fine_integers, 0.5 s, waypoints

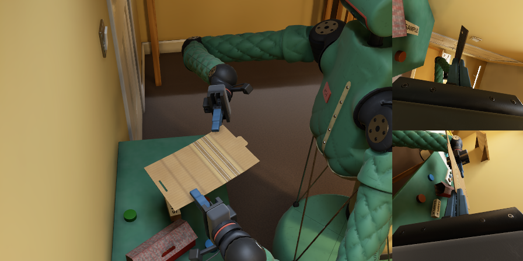R 549 136 197, 28 95 -15, 21 9 97, 0. L 637 343 171, 38 -93 1, 8 4 100, 0. Camera 719 1082 1008, -9 -76 -65, -99 15 -3
54874,13573,19740,5349,22655,20073,26,63663,34265,17070,15244,3694,2356,23

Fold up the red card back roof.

55032,13620,20269,7386,24260,19400,46,62573,33857,19580,15945,-499,6508,3
